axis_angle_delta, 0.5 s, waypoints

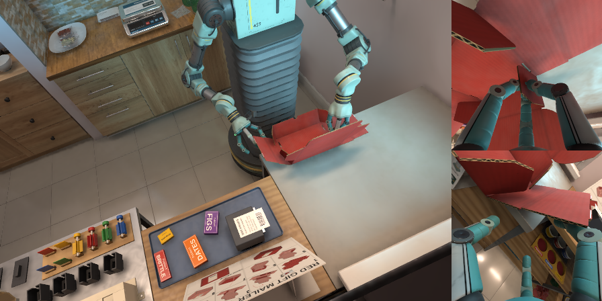R 437 -213 802, 81 29 -51, 43 -88 17, 101, tips 0 -58 147, 50 29 147, -50 29 147. L 548 119 838, 28 -18 -94, 12 98 -16, 0, tips 0 8 145, 5 -5 146, -4 -4 145. Base. Camera 1108 -426 1802, -57 6 -82, 32 93 -16

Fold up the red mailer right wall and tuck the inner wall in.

right position: 0.0 0.3 0.4; rotation: -0.65 0.33 0.68 1.1; gripper: 10.1; thumb: 0.0 -0.1 0.0; index: 0.1 0.1 0.0; middle: 0.0 0.0 0.0
left position: -0.3 -0.2 -0.7; rotation: 0.12 0.72 0.68 1.4; gripper: 3.2; thumb: 0.0 -2.4 -1.6; index: -3.0 1.9 -2.8; middle: 2.9 1.9 -2.7
base: 0.0 0.0 0.0
